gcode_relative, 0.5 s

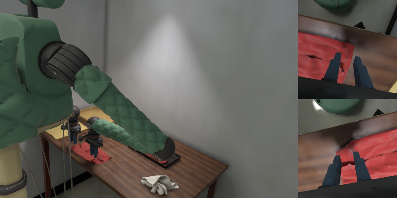R 375 0 61, 0 0 -100, -1 100 0, 25. L 370 214 61, 0 0 -100, -1 100 0, 26. Base. Camera -443 -1088 957, 71 60 -35, 67 -74 9

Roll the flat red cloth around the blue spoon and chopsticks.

T1 G91 G1 X2.2 Y7.9 Z-16.9
T2 G91 G1 X1.0 Y1.4 Z-17.4
